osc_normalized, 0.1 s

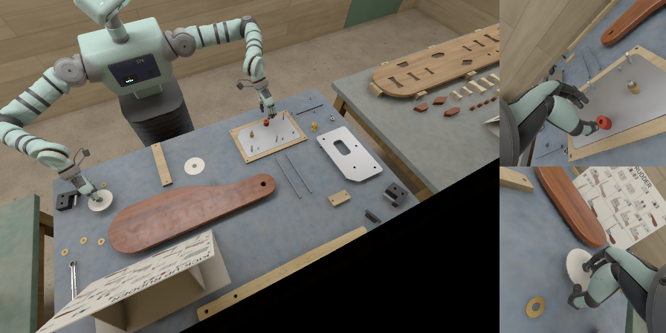R 558 -297 34, 0 0 -100, 97 25 0, 18, tips 14 18 90, 14 60 92, 5 38 54. L 508 451 90, 1 0 -100, -97 -25 -1, 36, tips 13 -15 105, 20 -63 105, 5 -64 105. Base. Camera 1146 98 845, -48 20 -85, 42 91 -3

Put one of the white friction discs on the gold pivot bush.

[-0.014, 0.140, 0.038, 0.000, 0.000, 0.000, 0.92, 0.000, 0.000, 0.000, 0.000, 0.000, 0.000, 0.000, 0.000, 0.000, -0.002, -0.001, 0.002, 0.000, 0.000, 0.000, 0.09, 0.000, 0.000, 0.000, 0.000, 0.000, 0.000, 0.000, 0.000, 0.000, 0.000, 0.000, 0.000]
